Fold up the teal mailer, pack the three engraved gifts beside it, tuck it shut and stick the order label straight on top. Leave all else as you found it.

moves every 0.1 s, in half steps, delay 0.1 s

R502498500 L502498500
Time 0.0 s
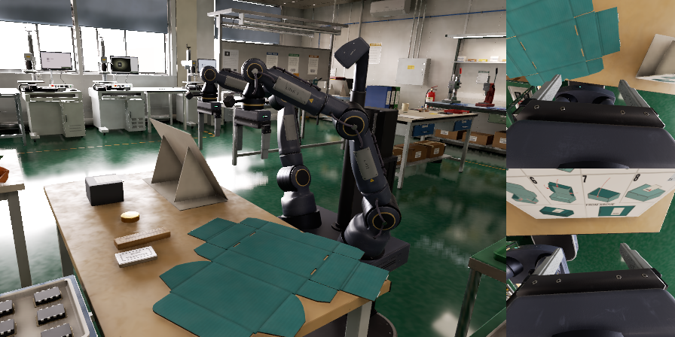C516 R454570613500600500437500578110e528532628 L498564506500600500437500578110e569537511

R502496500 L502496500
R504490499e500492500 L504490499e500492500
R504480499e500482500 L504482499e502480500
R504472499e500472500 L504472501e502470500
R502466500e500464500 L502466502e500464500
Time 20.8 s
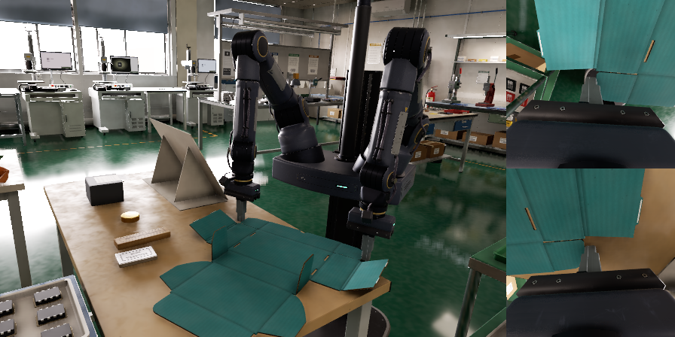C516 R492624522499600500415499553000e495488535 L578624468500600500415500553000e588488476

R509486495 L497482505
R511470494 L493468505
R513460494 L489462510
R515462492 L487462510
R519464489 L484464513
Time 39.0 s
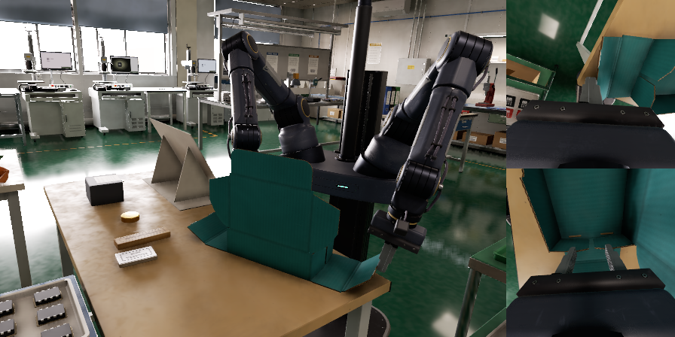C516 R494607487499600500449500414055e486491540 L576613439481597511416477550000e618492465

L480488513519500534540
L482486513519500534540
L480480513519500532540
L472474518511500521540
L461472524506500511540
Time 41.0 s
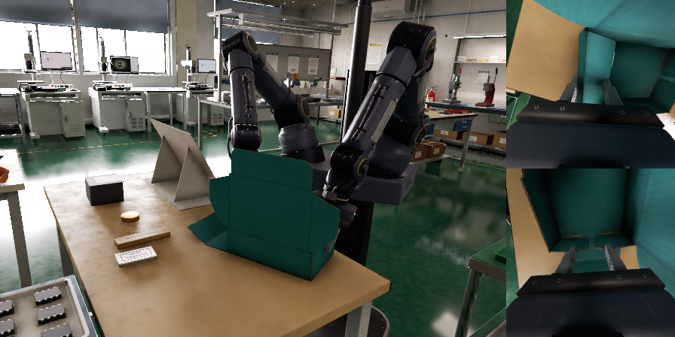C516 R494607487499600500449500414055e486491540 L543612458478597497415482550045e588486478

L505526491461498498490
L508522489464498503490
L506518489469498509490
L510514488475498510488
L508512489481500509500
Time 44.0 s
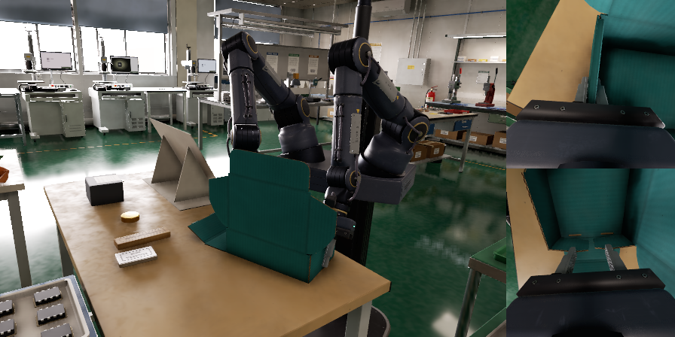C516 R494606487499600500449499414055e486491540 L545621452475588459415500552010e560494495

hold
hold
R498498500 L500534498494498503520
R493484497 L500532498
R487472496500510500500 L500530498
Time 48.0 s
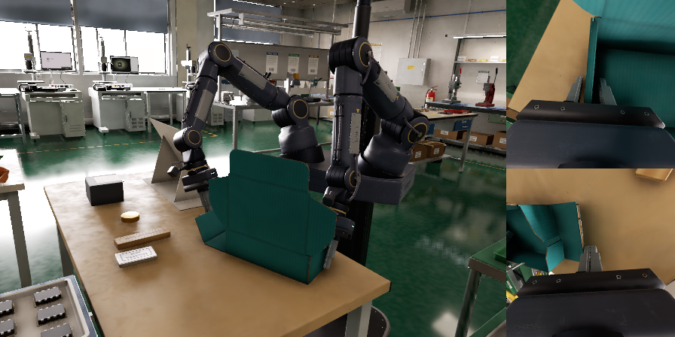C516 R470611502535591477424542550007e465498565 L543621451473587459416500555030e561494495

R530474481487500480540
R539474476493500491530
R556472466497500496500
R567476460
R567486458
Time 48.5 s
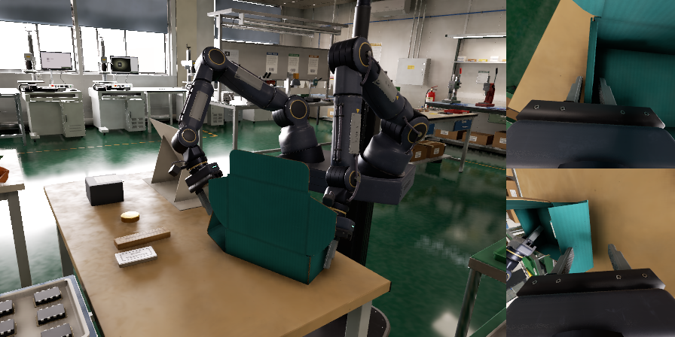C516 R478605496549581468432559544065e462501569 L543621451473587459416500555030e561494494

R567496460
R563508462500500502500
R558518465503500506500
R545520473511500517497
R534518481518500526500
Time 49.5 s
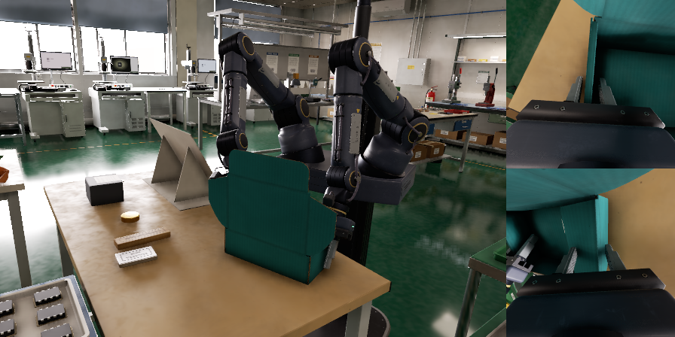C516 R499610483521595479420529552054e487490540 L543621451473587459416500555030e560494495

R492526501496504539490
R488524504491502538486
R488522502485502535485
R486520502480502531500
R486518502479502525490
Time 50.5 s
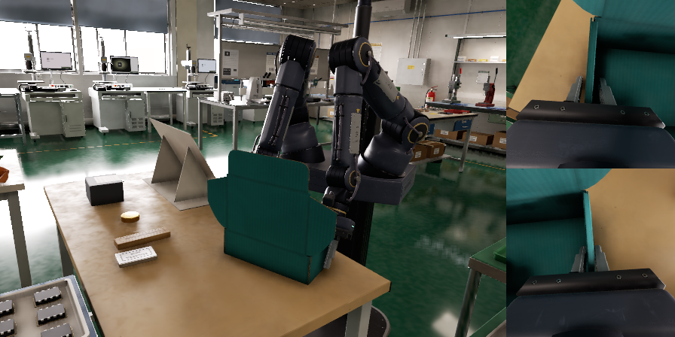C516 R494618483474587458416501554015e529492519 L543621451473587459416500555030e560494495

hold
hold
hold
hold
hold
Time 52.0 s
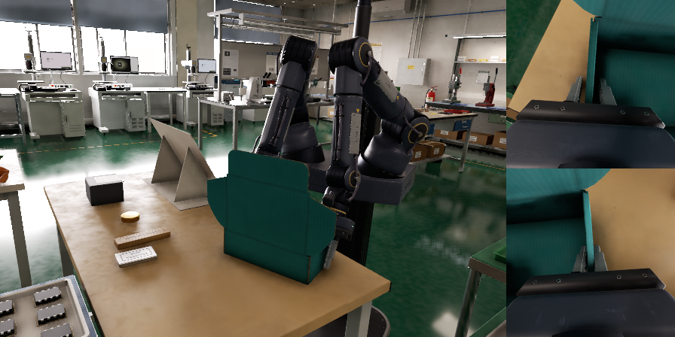C516 R494618483473586457416501554011e530493519 L543621451473587459416500555030e560494495

hold
R497502505502502500497
R494506501
R491512493502502500497
R491518491
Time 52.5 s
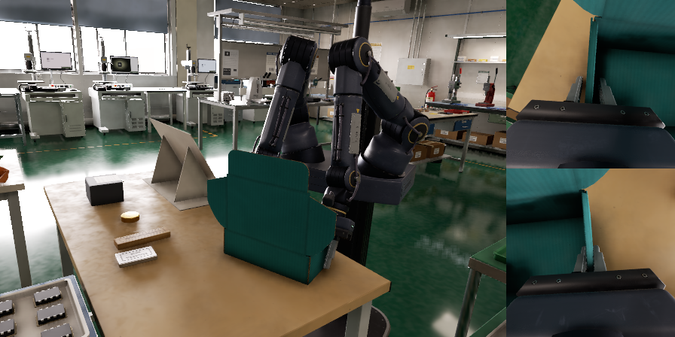C516 R493618483473586458416500554009e529493519 L543621451473587458416500555030e560494495

R493524495
R493528497
R496528501502502500505
R496530501
R496532503
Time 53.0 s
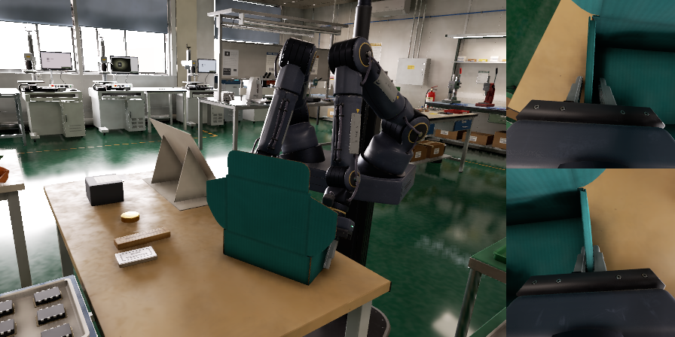C516 R493620482473586457416500554009e528495518 L543621451473587458416500555030e560494495

R496536503
R496540503
R496536501
R496536501
hold
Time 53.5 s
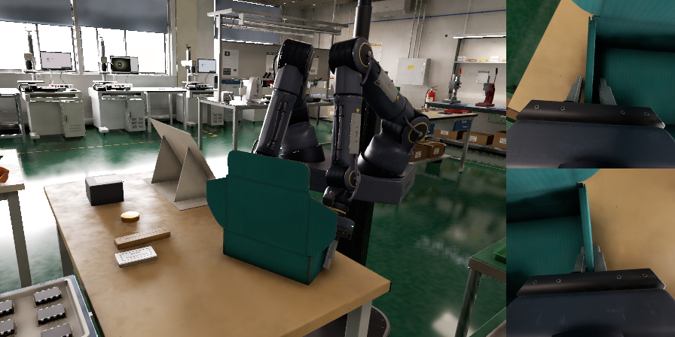C516 R493621482474588459416500554010e527495517 L543621451473587458416500555030e560494495

hold
hold
R496534499494502503520 L506468497511500494500
L508430497522498487500
R496530499 L503406493526498484500
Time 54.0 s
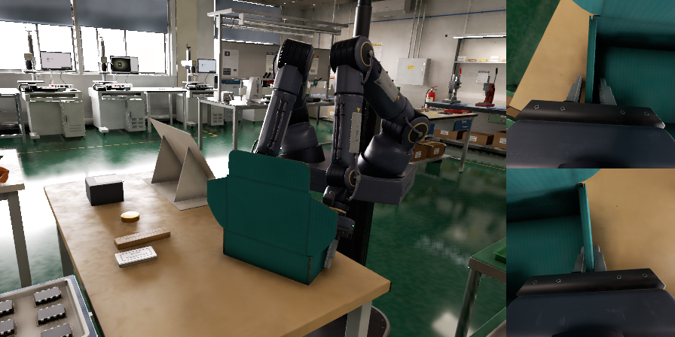C516 R493622482474588460416500554009e527495517 L544619451475589461416500554030e563491494

R496528499497502505500 L500406498526498484500
R492526499499502510500 L503398495518500487500
R490526498500500514500 L513392490513500492470
R487526496502498516500 L526396482513500492500
R489518494504498516500 L536400472517500489500
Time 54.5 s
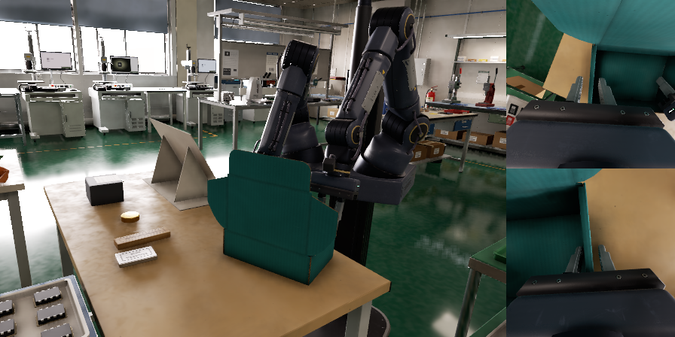C516 R492622482471588462416495554029e531496517 L545592449486597479415500553030e586473496

R494482489508500501500 L541402466520500487500
R500438488512502482500 L541400466520500487500
R503402495514502472500 L542400472518500487500
R504396501514502474500 L541408478517500489500
R502422502510500482500 L526444486511500494500
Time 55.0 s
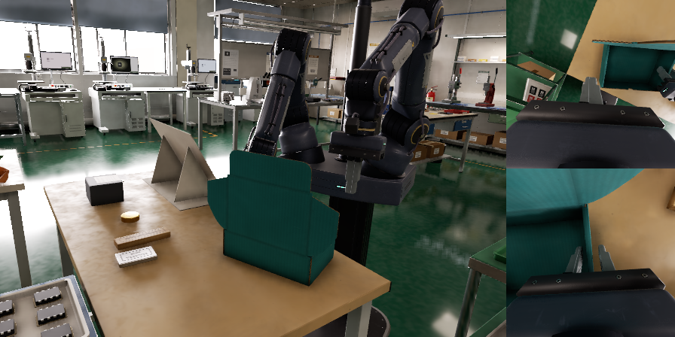C516 R492610480478594473415496553029e523485526 L556565441497600495415500553000e602468496

R500452502 L509482495
R496466503 L502500500
R495470507
R488476512
R480484515
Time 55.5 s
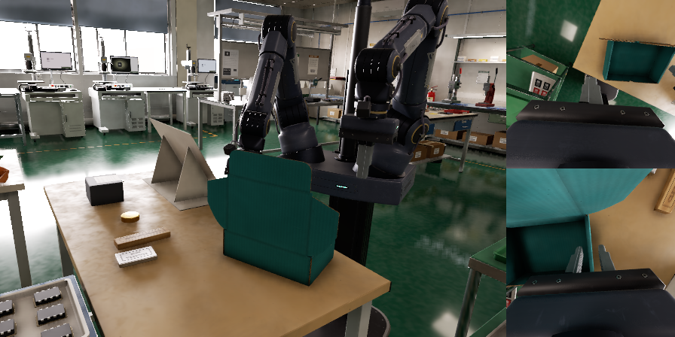C516 R491596481486596477415500553029e516476538 L559558439500600500415499553000e604468495

R476490518500492502500
R477494520500482502500
R475498520503472504500
R475500520505466503540
R474500518505464503540
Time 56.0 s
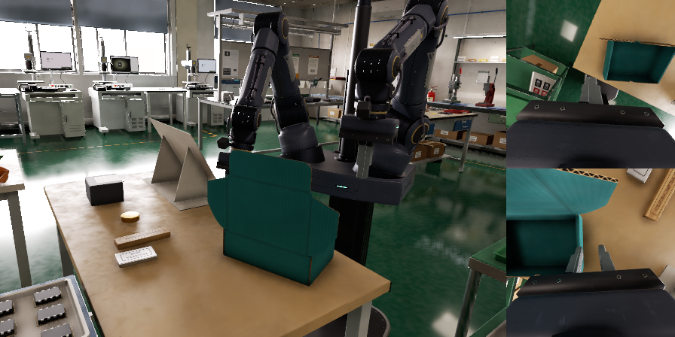C516 R485593485487596476409498542029e509474544 L559558439500600500415500553000e604468495

R472500516503464504540
R472500514503462504540
R471500512503462504540
R471498510503462504528
R471498506505462505500
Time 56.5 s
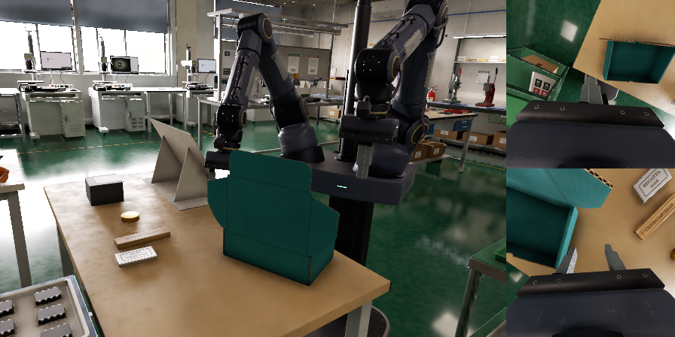C516 R478593489492597476401494509060e497476550 L559558439500600500415500553000e604468495

R470500504505464505500
R470500502503464504500
R470500500503462504500
R469500498503462504500
R471500496505464503500
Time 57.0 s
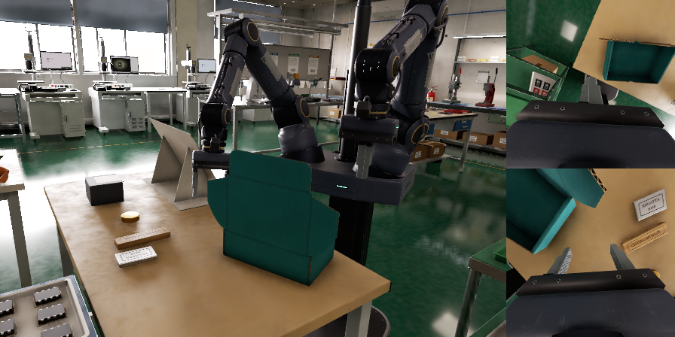C516 R468593489497597477405490470074e485481556 L559558439500600500415500553000e604468495

R471498494505464503500
R473498492503464504500
R473500492503462506500
R471500492503462506500
R471498492503462504500
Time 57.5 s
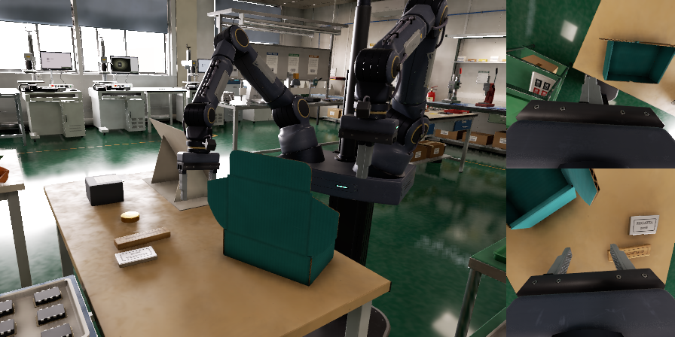C516 R460594487501598481422489439074e478487557 L559558439500600500415500553000e604468495

R473498492503464504500
R473498492503464504500
R473500492505464503500
R473498492505464505500
R471498494503462506500
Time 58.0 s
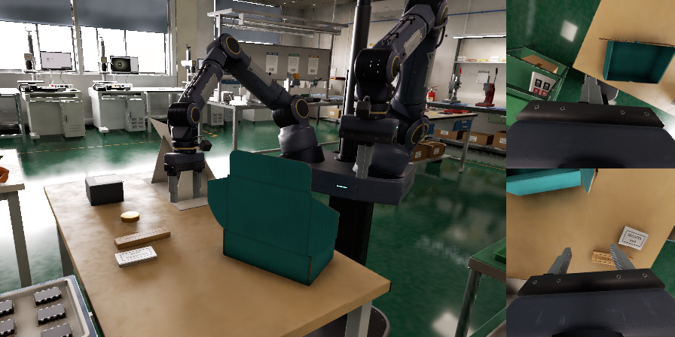C516 R453594485504599484444489418074e473492556 L559558439500600500415500553000e604467495

R471498494503462504500
R471500494503464504500
R473500494503464504500
R471500494503462506500
R471500494503464506500
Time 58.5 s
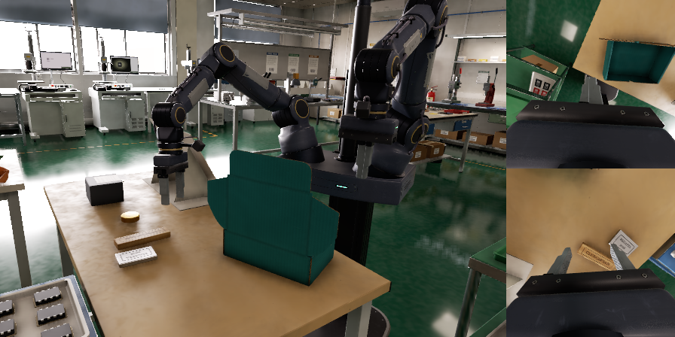C516 R445594483505599489477490403074e469499554 L559558439500600500415500553000e604467495

R471500496505464505500
R471500498505464503500
R471502498503464504500
R470502500503462504500
R472502500503462504500
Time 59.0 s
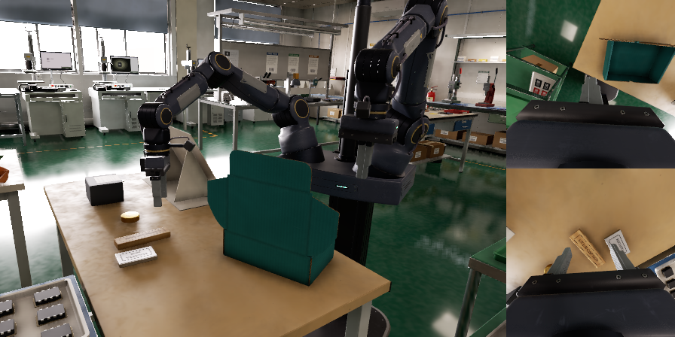C516 R436594482504600494511494401074e467506551 L559558439500600500415500553000e604467495

R472502500503464506500
R470502500503464506500
R470502502505462505500
R470502502505462505500
R474502502503466504500
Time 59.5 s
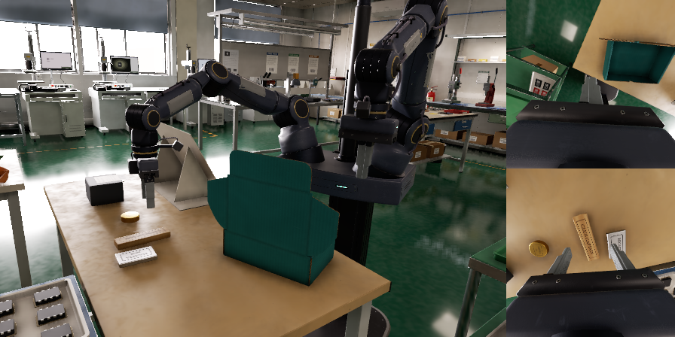C516 R428595482502600499545498411074e465513547 L559558439500600500415500553000e604467495

R484500500500478502500
hold
hold
hold
hold
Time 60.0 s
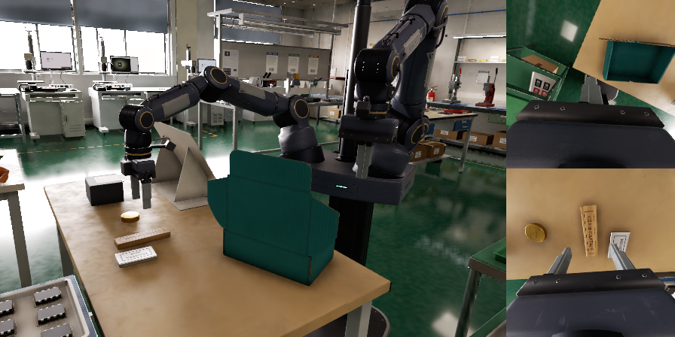C516 R424596481500600500560500420074e465517546 L559558439500600500415500553000e604467495

R500544502
R500592502
R500614500
R502606500
R502574502
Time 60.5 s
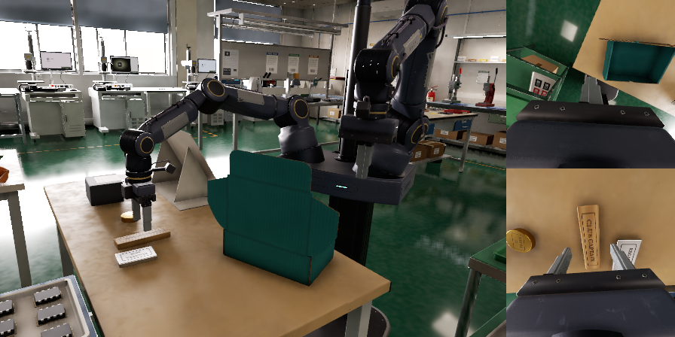C516 R424615481501600500559500420074e464526543 L559558439500600500415500553000e604467495

R502542502
R502516502
R502504502
hold
R502498502500500500460
R502498502500500500460
R502498502500500500460
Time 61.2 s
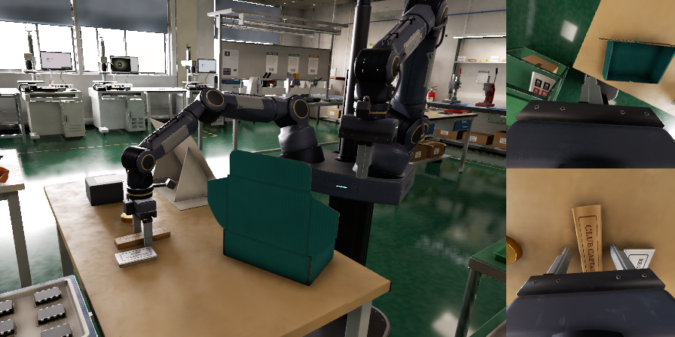C516 R424623481500600500559500420074e464533542 L559558439500600500415500553000e604467495

hold
R502498502500500500460
R502498502500500500460
R502498502500500500490
R502498502500500500490
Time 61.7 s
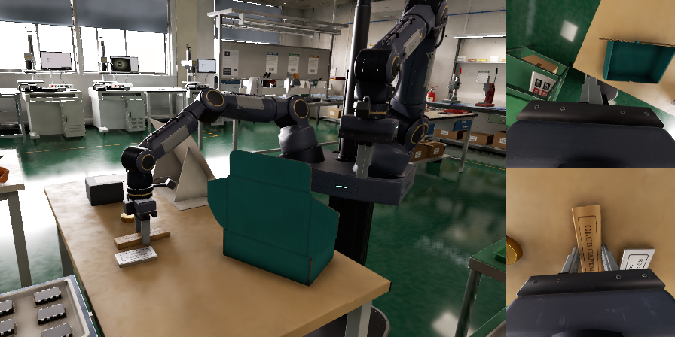C516 R424623481500600500559500420039e464533542 L559558439500600500415500553000e604467495

R502498502500500500490
hold
R502494502
R502468502
R502440500
R502418500
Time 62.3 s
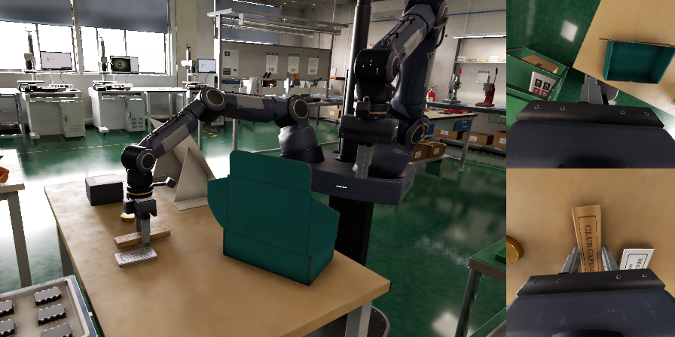C516 R424621481500600500559500420039e463532542 L559558439500600500415500553000e604467495

R502410502
R502404502
R502412502
R502446502
R502478502
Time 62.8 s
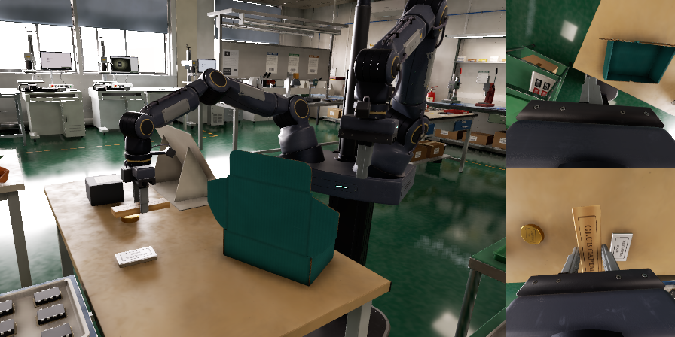C516 R424597481500600500559500420039e465517545 L559558439500600500415500553000e604467495

R502498502
hold
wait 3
R504498501
hold
hold
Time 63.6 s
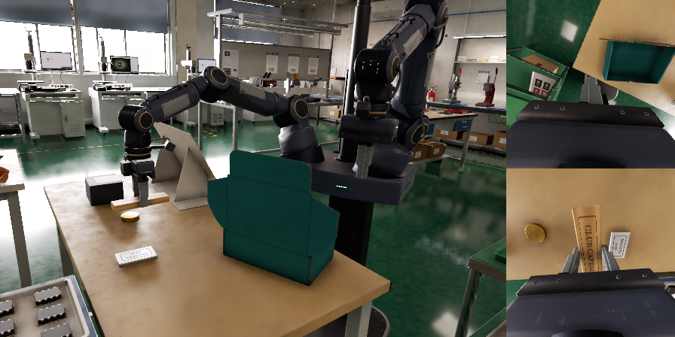C516 R424596481500600500559500420039e465517545 L559558439500600500415500553000e604467495

hold
R535494521500514502500
R573492542500528502500e501428550
R591490555500534500500
R593492555500534498500
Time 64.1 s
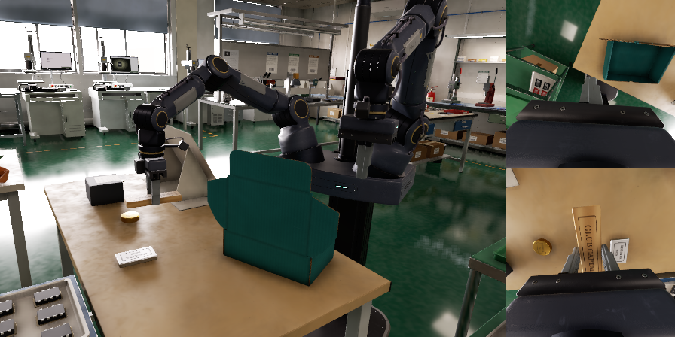C516 R436595488499600500546500411039e466504554 L559558439500600500415500553000e604467495

R595492555500536498500
R597490552500538498500
R601492544500538498500
R603494529502536500500
R601496499502536500500
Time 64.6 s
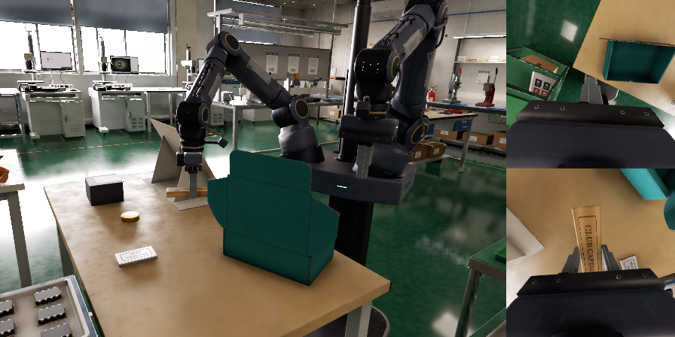C516 R459594500500600499516499401039e473490562 L559558439500600500415500553000e604468495

R601498473500536500500
R603500460500536500500
R603500459500536498500
R601500459500538498500
R599500461500536500500
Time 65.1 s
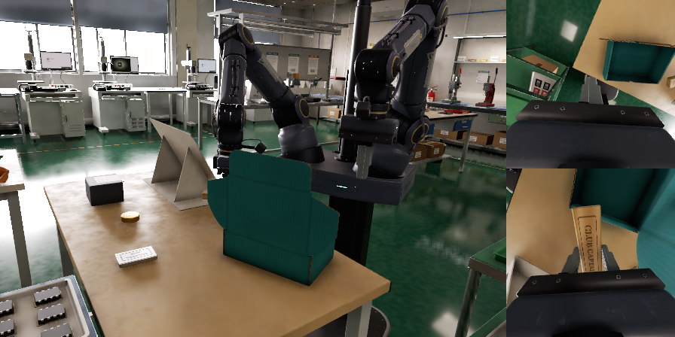C516 R486594492500600500483500402039e483484552 L559558439500600500415500553000e604468495

R599500459500532500500
R601500459500528500500
R595506460500518500500
R591518462
R569548472
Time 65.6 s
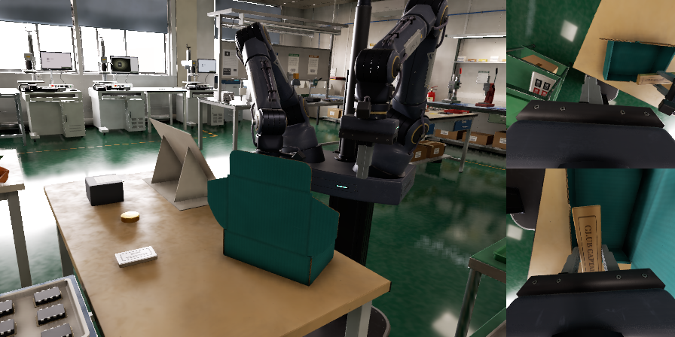C516 R512596481500600500460500408039e497484539 L559558439500600500415500553000e604468495

R534580487
R510600497
R500602502
R501578504 L500498502
R501546504498500500510
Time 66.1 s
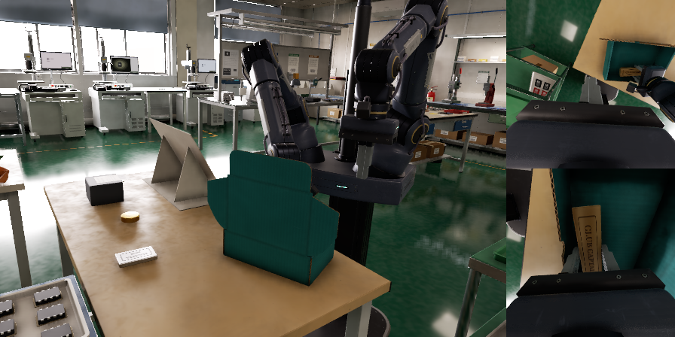C516 R519620478500600501460501408039e503499522 L559558439500600500415500553000e604468495

R500518502498500500508
hold
hold
R500496502
R500464502
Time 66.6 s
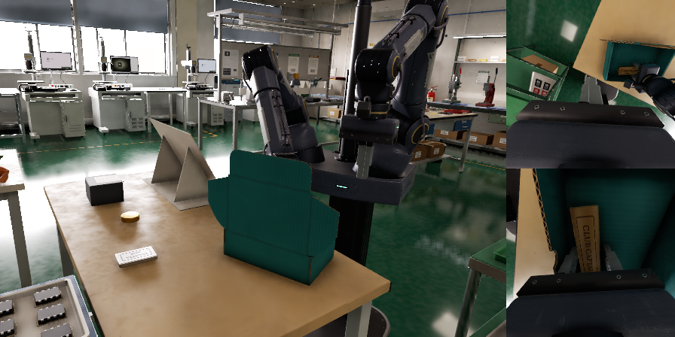C516 R519623478500600500460500408047e503500521 L559558439500600500415500553000e604468495

R500422502
R500410502
R500424502
R496430503
R493434507
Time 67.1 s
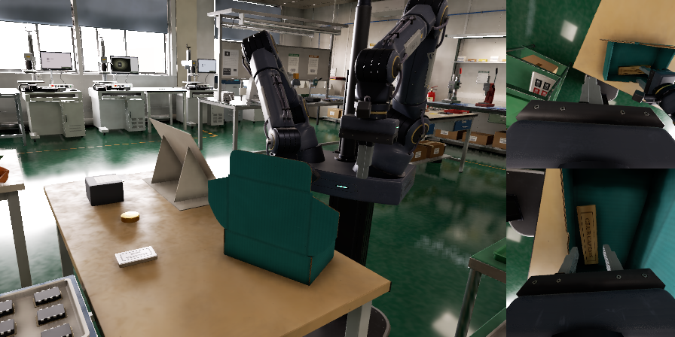C516 R519604478500600499460499408047e502490529 L559558439500600500415500553000e604468495

R484438514500504500500
R473444522500510500500
R462454530500520500500
R457462537498530500540
R453468539496536499540
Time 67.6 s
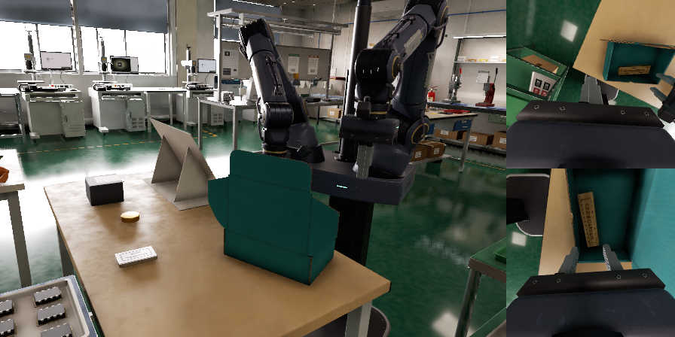C516 R512590483500600499450499413047e499481540 L559558439500600500415500553000e604468495

R451472538496538499540
R447472538496540501540
R451474538498538500540
R448476532498536500540
R443478527496538501540
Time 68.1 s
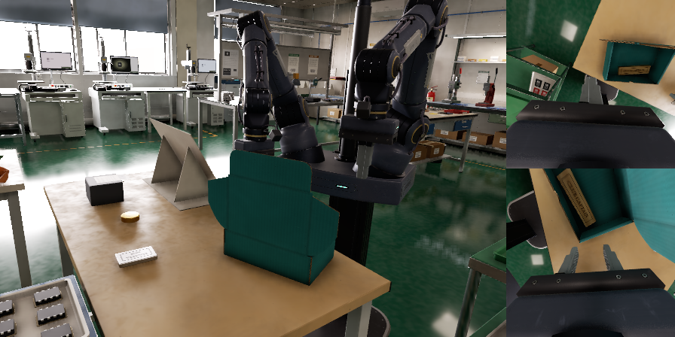C516 R497582493499600495421496439061e497473556 L559558439500600500415500553000e604468495

R438482519496538501531
R435488512496538501500
R436492503496538499500
R435494495496538499500
R434498492498538500500
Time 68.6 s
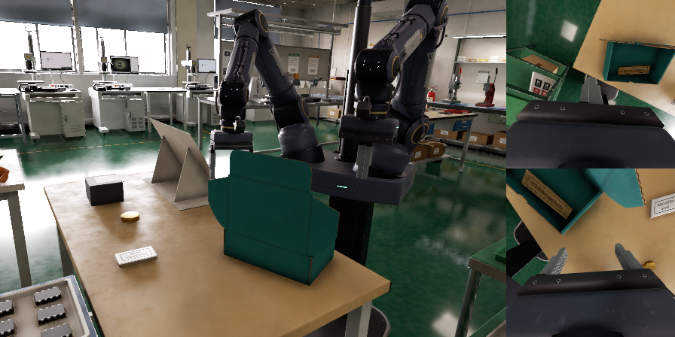C516 R480579495498600492404495471092e494472561 L559558439500600500415500553000e604468495

R436500489498536500500
R437498487496536501500
R435498487496538501500
R433498488496538501500
R437500487496536501500
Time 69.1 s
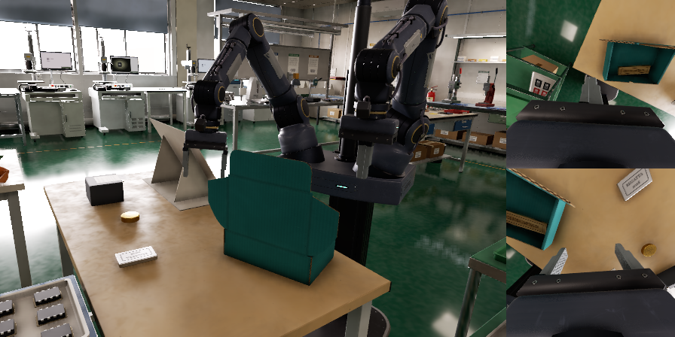C516 R464579492495599491400495502092e491475557 L559558439500600500415500553000e604468495

R437504481496538501500
R440508475496538501500
R447514467494538501500
R452518463494538501500
R459522457496538501500
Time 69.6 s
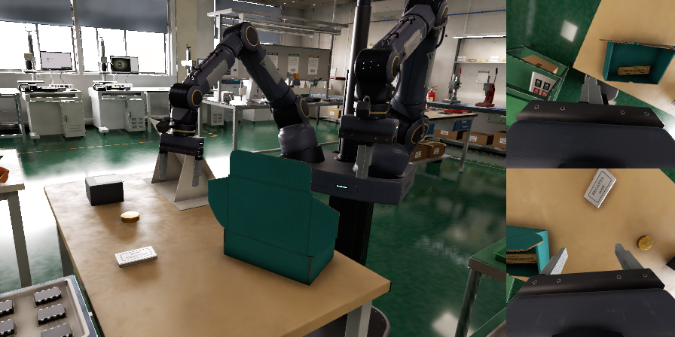C516 R448582485492599490407496537092e487482550 L559558439500600500415500553000e604468495

R464524451496538501500
R470526448496538501500
R470528450496538501500
R470530450496538501500
R470528450496538501500
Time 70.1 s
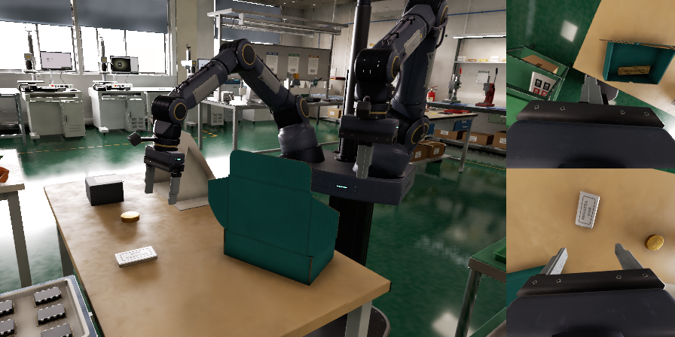C516 R438589471489599490426498567092e485495537 L559558439500600500415500553000e604468495

R470526450496536501500
R473528451494536503500
R481518468496524503500
R494506487498510500500
hold
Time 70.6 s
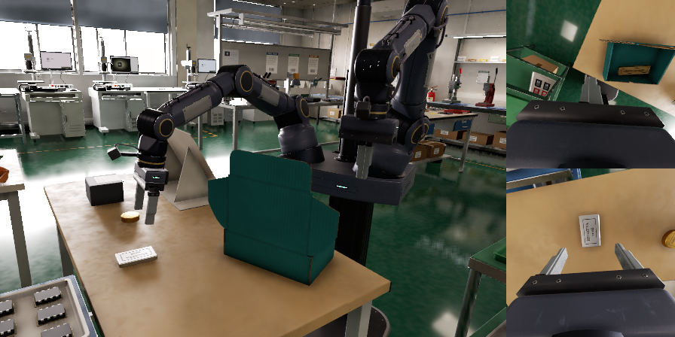C516 R431596460486599492448500586092e484514525 L559558439500600500415500553000e604467495

hold
R495528497
R489560492500502500500
R487574492
R489570492
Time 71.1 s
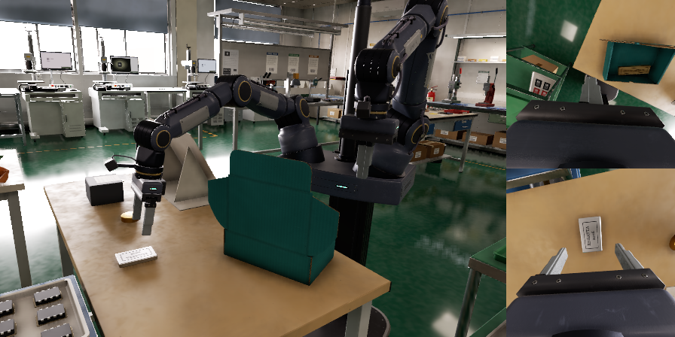C516 R430604458486599492449500586092e483520524 L559558439500600500415500553000e604468495

R491572493498502502500
R491570495
R492552497
R496536499
R500518500
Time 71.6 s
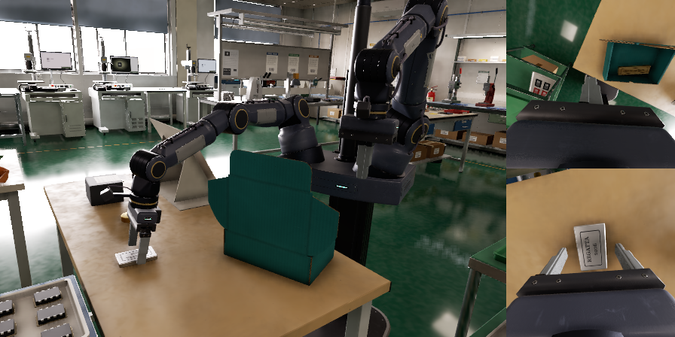C516 R427621456485598491450500587092e482540521 L559558439500600500415500553000e604467495

hold
hold
R503498504500500500460
R503498504500500500460
R503498504500500500460
R502496502500500500460
